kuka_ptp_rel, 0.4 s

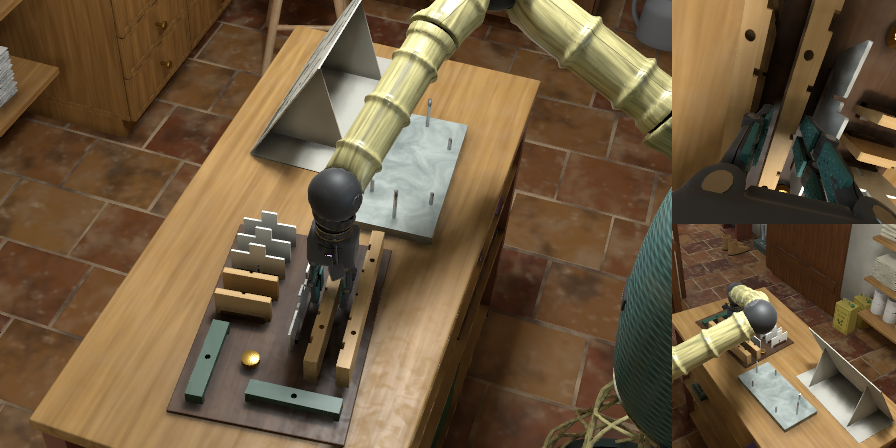R joints 116 18 61 103 111 66 -21, 683 72 64, 1 0 -100, 99 10 1, 37. Torso joints 526. Camera 345 1178 1415, 20 -67 -72, -95 -31 2

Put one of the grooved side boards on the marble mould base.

PTP_REL {A1 -0.05, A2 0.01, A3 -0.02, A4 -0.02, A5 -0.03, A6 -0.02, A7 -0.02}
GRIP(11.4)
